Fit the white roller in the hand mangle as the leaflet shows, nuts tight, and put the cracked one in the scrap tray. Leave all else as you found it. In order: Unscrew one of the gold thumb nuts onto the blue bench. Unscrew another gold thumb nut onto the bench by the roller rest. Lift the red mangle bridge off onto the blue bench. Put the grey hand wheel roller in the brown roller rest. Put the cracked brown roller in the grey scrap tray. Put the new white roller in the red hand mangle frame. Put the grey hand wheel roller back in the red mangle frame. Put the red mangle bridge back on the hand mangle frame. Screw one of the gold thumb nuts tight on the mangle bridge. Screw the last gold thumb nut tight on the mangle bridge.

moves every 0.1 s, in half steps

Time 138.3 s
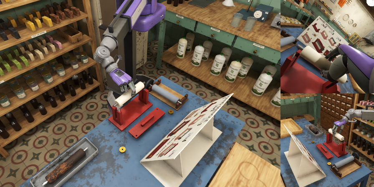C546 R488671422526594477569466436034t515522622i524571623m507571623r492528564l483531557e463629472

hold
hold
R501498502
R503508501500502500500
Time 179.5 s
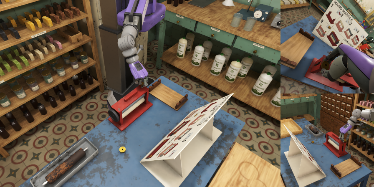C546 R503675443498600504556504417022t514526622i523564623m506563622r492529564l483531556e488621485

R498500501498610501500
R498500501499608503500
R498500501499608503500
R497500504499610503500
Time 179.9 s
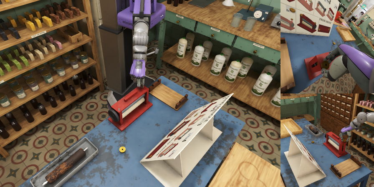C546 R503675443502600505480505402022t514527621i523564623m507564622r492529564l483531556e502621494

R497500504499610503500
R497500504500610504500
R497500504500610504500
R497500504502612504500
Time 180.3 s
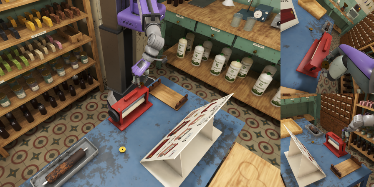C546 R502675444504600501415504448022t515527621i524564623m507563622r492529564l483531556e517621488

R500498504501610502500
R500498504501608502500
R500500504503608501500
R500498504504608500500
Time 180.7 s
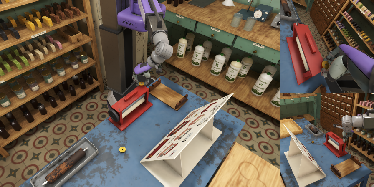C546 R502675444504600498403504525022t515526621i524564623m507563622r492529564l483531556e525621470

R500498504504610500500
R502498504503602501500
R502498504503564501500
R500498504502524499500
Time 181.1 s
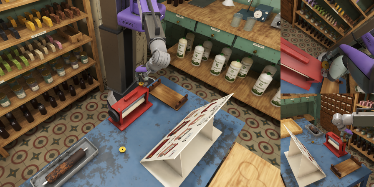C546 R503675444502600497433504574022t515526621i523564623m507563622r492529564l483531556e521622453

Rt502513496m500497499
Rt502515496m500496499
Rt501512497i499494499m500497499
Rt500504499i500498500m500499500r500500499
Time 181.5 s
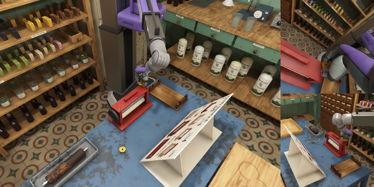C546 R503675444502600497434504575023t515525622i524564623m507563622r492529564l483531556e520621453

Rt499500500i500501500m500501500r500501500l501500500
Rt500499500r499500500l499500500
R501500502500498500500i500501500m500501500r500500499l499500500
R500500500500492500500i500501500m500502500r500500499l500500501
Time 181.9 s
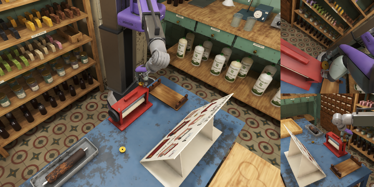C546 R503675445502600497433504574026t515523622i524565623m507564622r492529564l482531556e520622453

R502498499500480500500t500498500i500504500m500504500l501500500
R502498499500444500500t500495500i500508500m500508500r500500503l501500504
R502498499500408500500t500496500m500507500l501499506
R502498499500390500500t500499500m500505501r499501509l500500506
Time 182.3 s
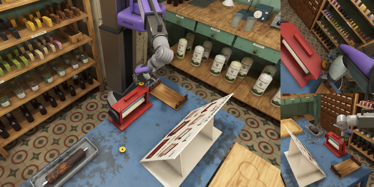C546 R503675444504600500403504524038t515520622i524573623m507572622r492529569l483531561e525621466

R502498499498384501500t500501500m500503501l500501509
R500498500498384501500t500502500l500501505
R500496500498382501500r500501503
R500496500497384499500r500501503l500501502
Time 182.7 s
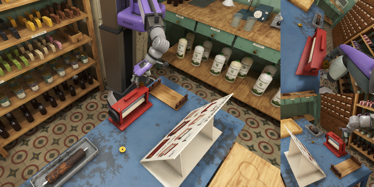C546 R503675444503600503413504451037t515521622i524573623m507573623r492530574l483531565e522621482

R501498502497384499500
R501498502497386499500r499501503l500501502
R499498503497388499500l500500504
R498496501496392497500l500500504
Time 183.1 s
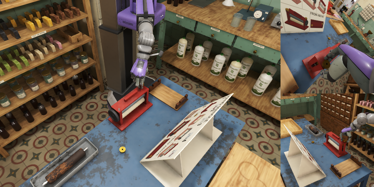C546 R503675444500600505477505403037t515521622i524573623m507574623r491532578l482532569e508621494

R498496501496394497500
R499498498497390499500
R499498498497388499500
R499498498498384496500
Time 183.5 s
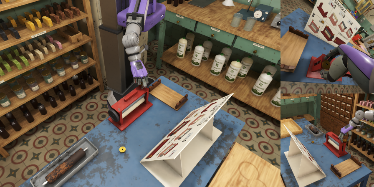C546 R503675444496600503555505416037t515521622i524573623m507574623r491532579l482532570e492621490

R500498500500384496500
R500498500501382497500
R500496500501382497500
R500496500501382497500
